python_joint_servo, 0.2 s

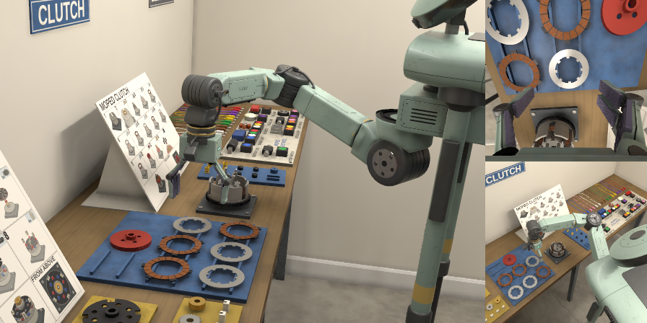R joints 22 107 -80 106 -71 94 -16, 613 256 901, -1 0 -100, 98 21 -1, 105. Torso joints 582. Base. Camera -13 1371 1426, 40 -86 -32, -89 -44 6
arm.servo_j([0.390, 1.867, -1.405, 1.853, -1.232, 1.646, -0.285])
arm.gripper.move(0.105)
torso.move(0.582)
base.move(0.000, 0.000, 0.000)

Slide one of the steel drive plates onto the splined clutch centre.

arm.servo_j([0.335, 1.845, -1.439, 1.840, -1.274, 1.619, -0.325])
